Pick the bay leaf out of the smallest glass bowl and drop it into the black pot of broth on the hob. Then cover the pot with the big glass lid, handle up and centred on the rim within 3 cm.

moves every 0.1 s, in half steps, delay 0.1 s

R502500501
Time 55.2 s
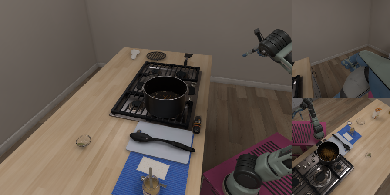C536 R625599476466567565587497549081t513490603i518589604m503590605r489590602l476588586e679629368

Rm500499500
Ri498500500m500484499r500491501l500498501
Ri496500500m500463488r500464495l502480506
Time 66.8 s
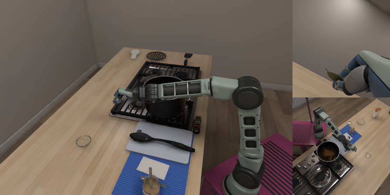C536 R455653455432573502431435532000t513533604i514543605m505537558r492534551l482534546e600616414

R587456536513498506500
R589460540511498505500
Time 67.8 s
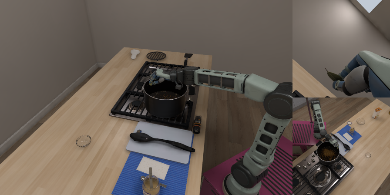C536 R503640478432572517430430515000t513533604i514542605m505537558r492534551l482534546e625612395

R582526547510500482500
R574532544508500481500
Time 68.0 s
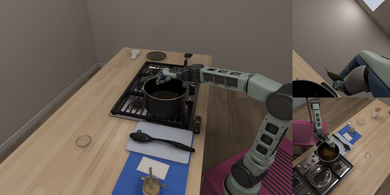C536 R512643483437575520426434513000t513533604i514542605m505537558r492534551l482534546e627612393

R562534538506500480500
R547530530504500483500
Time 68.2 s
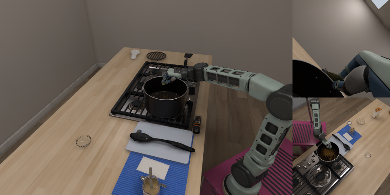C536 R518646487441578522422438511000t513533604i514542605m505537558r492534551l482534546e628612393

R531522522504498488500
R516512511
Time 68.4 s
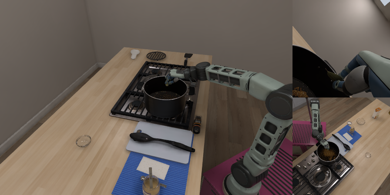C536 R525650491447581523418444510000t513533604i514542605m505537558r492534551l482534546e628612393

hold
hold
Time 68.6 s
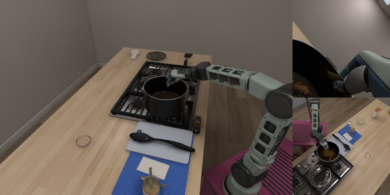C536 R526652492448582523417445509000t513533604i514542605m505537558r492534551l482534546e627612394

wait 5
Rt502504499i500499500
Rt501494501i500507501m500499509r500500502l500499500
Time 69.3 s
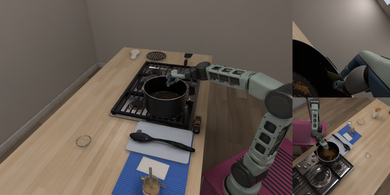C536 R526652492448582523417445509000t513533604i514542605m505537558r492534551l482534546e627612394

Rt500477503i499528503m499506529r500498521l502495510
Rt499470502i502542500m498536545r497519546l501503532
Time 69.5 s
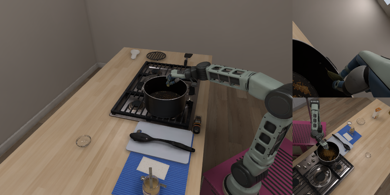C536 R526652492448582523417445509000t513532604i514543605m505537558r492534551l482534546e627612394

Rt499465498i503539498m498548537r495545549l497530544
Rt500475496i503519497m499541519r496552531l494556530
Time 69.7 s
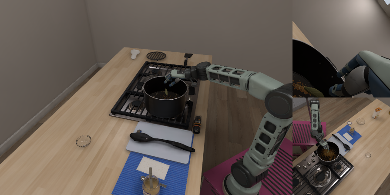C536 R526652492448582523417445509026t513515607i513565608m504542586r492532572l483528558e627612394

Ri503510497m500521503r500538508l495547511
Rt500493498m500512500l495529495
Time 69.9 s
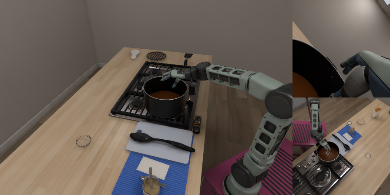C536 R526652492448582523417445509072t512497605i516585606m503577605r488570604l482557592e627612394

Ri501504499m500508500r502510498
Rl499506497
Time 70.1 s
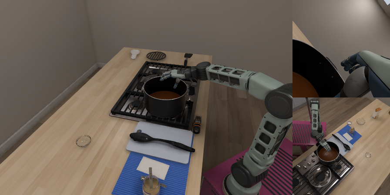C536 R526652492448582523417445509081t513491604i518588604m503584605r489584603l477581589e627612394

Rr500504499
Rl500502499
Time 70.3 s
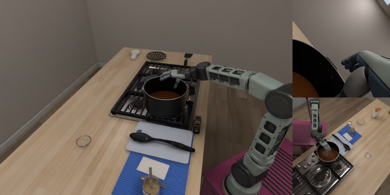C536 R526652492448582523417445509081t512490603i518590604m503589605r490589602l477586587e627612394

hold
hold
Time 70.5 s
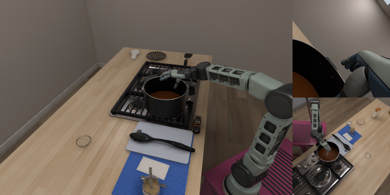C536 R526652492448582523417445509081t512490603i518589604m503589605r490590602l476587586e627612394

hold
hold
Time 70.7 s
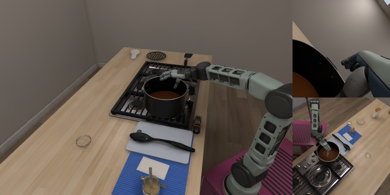C536 R526652492448582523417445509081t512490603i518589604m503589605r489590602l476588586e627612394

hold
hold
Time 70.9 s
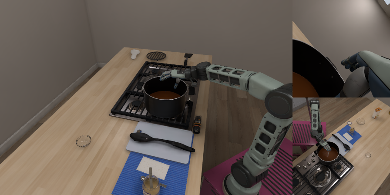C536 R526652492448582523417445509081t512490603i518589604m503589605r489590602l476588586e627612394

hold
hold
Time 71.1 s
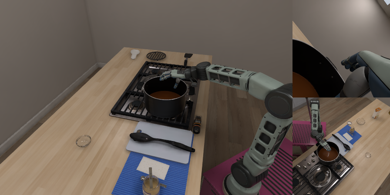C536 R526652492448582523417445509081t512490603i518589604m503589605r489590602l476588586e627612394

hold
hold
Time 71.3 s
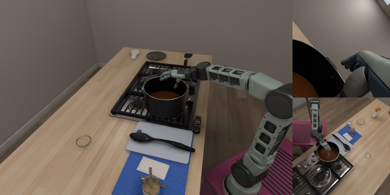C536 R526652492448582523417445509081t512490603i518589604m503589605r489590602l476588586e627612394

hold
hold
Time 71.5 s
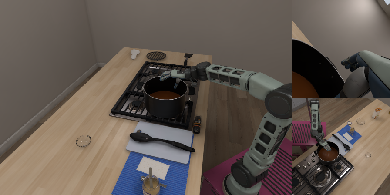C536 R526652492448582523417445509081t512490603i518589604m503589605r489590602l476588586e627612394

hold
hold
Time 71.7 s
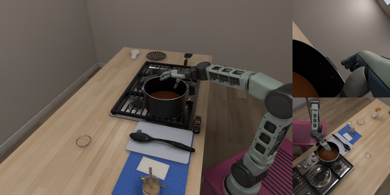C536 R526652492448582523417445509081t512490603i518589604m503589605r489590602l476588586e627612394

hold
hold
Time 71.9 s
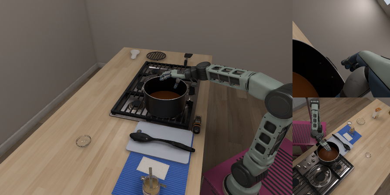C536 R526652492448582523417445509081t512490603i518589604m503589605r489590602l476588586e627612394

hold
hold
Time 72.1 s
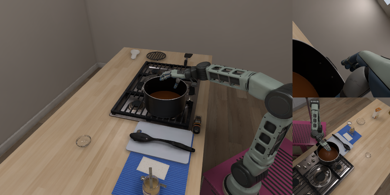C536 R526652492448582523417445509081t512490603i518589604m503589605r489590602l476588586e627612394

hold
hold
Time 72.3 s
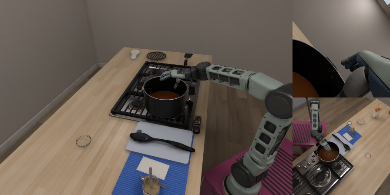C536 R526652492448582523417445509081t512490603i518589604m503589605r489590602l476588586e627612394

hold
hold
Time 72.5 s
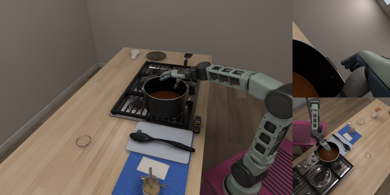C536 R526652492448582523417445509081t512490603i518589604m503589605r489590602l476588586e627612394

hold
hold
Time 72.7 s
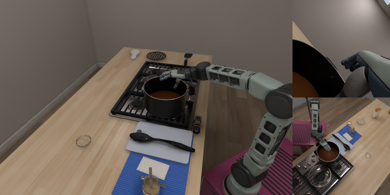C536 R526652492448582523417445509081t512490603i518589604m503589605r489590602l476588586e627612394

hold
hold
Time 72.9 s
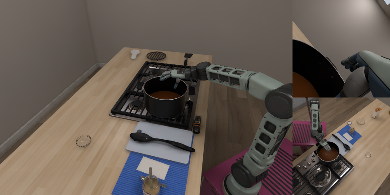C536 R526652492448582523417445509081t512490603i518589604m503589605r489590602l476588586e627612394

hold
hold
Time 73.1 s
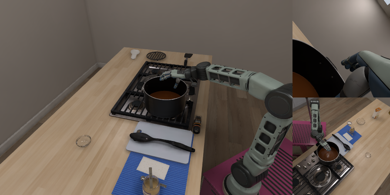C536 R526652492448582523417445509081t512490603i518589604m503589605r489590602l476588586e627612394

hold
hold
